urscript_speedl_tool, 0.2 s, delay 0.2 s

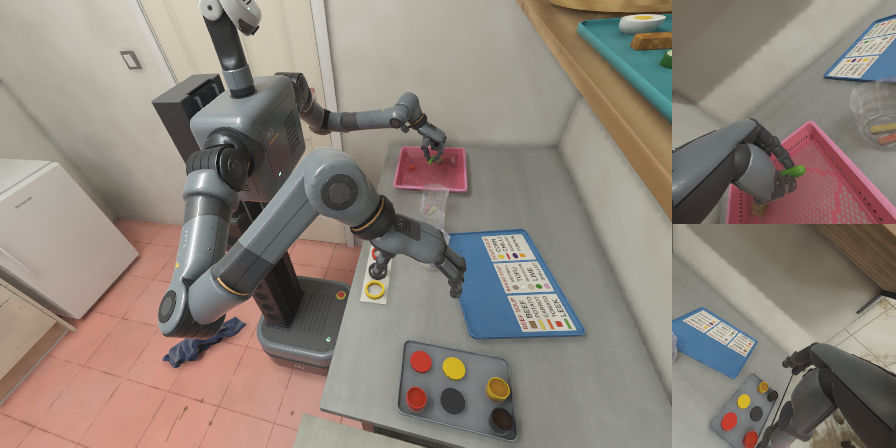R 78 415 305, 1 100 0, 98 -1 -17, 96, tips 17 -13 122, 29 106 123, 6 107 125, -18 107 121. L 287 659 1006, 0 100 0, -97 0 26, 0, tips 16 -34 124, 24 -57 124, 6 -45 65, -13 -42 58. Base. Camera 780, -9 69 72, 99 13 0

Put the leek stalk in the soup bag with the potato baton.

speedl(in_tool([0.000, 0.000, 0.000, 0.00, 0.00, 0.00]), a=5) # right
rq_move(0) # right
set_thumb([0.000, 0.000, 0.000]) # right
set_index([0.000, 0.000, 0.000]) # right
set_middle([0.000, 0.000, 0.000]) # right
set_ring([0.000, 0.000, 0.000]) # right
speedl(in_tool([0.269, -0.048, -0.040, -0.03, -0.01, 0.42]), a=5) # left
rq_move(255) # left
set_thumb([0.000, 0.000, 0.000]) # left
set_index([0.000, 0.000, 0.000]) # left
set_middle([0.000, 0.000, 0.000]) # left
set_ring([0.000, 0.000, 0.000]) # left
set_base([0.000, 0.000, 0.00])
